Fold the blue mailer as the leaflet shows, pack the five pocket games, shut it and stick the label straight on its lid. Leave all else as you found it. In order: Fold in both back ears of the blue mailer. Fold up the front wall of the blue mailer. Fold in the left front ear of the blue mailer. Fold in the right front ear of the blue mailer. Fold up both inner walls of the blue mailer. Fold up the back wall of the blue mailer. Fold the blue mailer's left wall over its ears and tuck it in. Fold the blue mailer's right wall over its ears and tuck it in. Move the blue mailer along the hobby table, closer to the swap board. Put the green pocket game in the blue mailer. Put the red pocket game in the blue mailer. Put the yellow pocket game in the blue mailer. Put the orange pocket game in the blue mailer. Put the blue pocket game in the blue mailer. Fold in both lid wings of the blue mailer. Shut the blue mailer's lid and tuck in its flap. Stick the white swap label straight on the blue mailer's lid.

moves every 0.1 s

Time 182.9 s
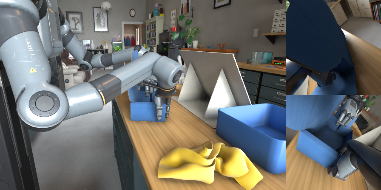C516 R518568414495600501510499600009t517529623i524554624m506555622r487556622e450533339 L507564466501600491479509597000t516456606i525442609m506455563r486457556e420523515

Rt500499500i500502500m500503500r500504500
Rt500498500i500502500m500504501r500504500
Rt500497500i500503500m500504501r499506501
Ri500503499m500504500r499506501
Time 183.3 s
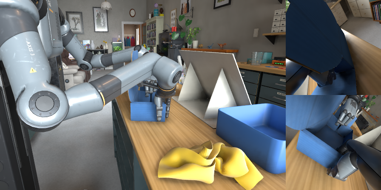C516 R518568414495600501510499600016t517527623i524558624m506560623r486559622e450533339 L507564466501600491479509597000t516456606i525442609m506455563r486457556e420523515

Rt500499500r499506501
Rt500502500m500501500
Rr500503500
Rm500499500
Ri500499500r500501500
hold
Ri500498500r500499500
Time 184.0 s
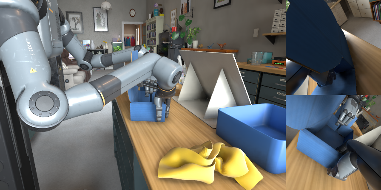C516 R518569414495600501510500600016t517528624i525560624m506561623r486564622e450533339 L507564466501600491479509597000t516456606i525442609m506455563r486457556e420523515

Rt500504500i500504501m500501502r500494499
R500499500t500506500m500499502r501492499
R500498500t500501500m500498502r501492499
R501498500t500503499i500499500m500501500r500498499
